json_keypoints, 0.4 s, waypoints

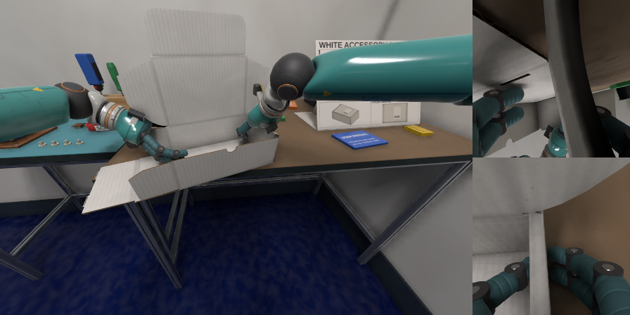R 629 -104 823, 64 12 -76, 26 -96 6, 9, tips 0 -21 145, 12 4 146, -12 5 146. L 569 92 834, 2 -87 -50, 95 -13 27, 54, tips 0 35 146, 12 -36 146, -12 -37 147. Base. Head -6 35. Camera 192 -9 1043, 82 -8 -57, -10 -99 0
{"right": {"points": [552.1, -119.3, 914.6, 625.1, -90.6, 822.6, 632.5, -118.3, 824.3], "thumb": [0.0, -21.2, 145.2], "index": [11.5, 4.1, 145.7], "middle": [-11.5, 5.1, 145.8]}, "left": {"points": [566.6, 196.1, 894.0, 604.8, 87.3, 844.1, 533.8, 97.2, 823.9], "thumb": [0.0, 35.2, 145.5], "index": [11.5, -36.0, 146.0], "middle": [-11.5, -36.6, 146.8]}, "base": [0.0, 0.0, 0.000], "head": [-0.103, 0.610]}

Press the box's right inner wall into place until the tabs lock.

{"right": {"points": [554.1, -119.5, 912.6, 627.5, -92.5, 820.7, 634.1, -117.1, 822.2], "thumb": [0.0, -17.3, 144.7], "index": [11.5, 4.3, 145.8], "middle": [-11.5, 5.0, 145.8]}, "left": {"points": [568.6, 196.0, 892.0, 597.6, 88.4, 839.5, 545.1, 95.7, 824.5], "thumb": [0.0, 17.2, 140.5], "index": [11.5, -43.1, 148.0], "middle": [-11.5, -37.0, 146.8]}, "base": [0.1, 0.1, 0.000]}
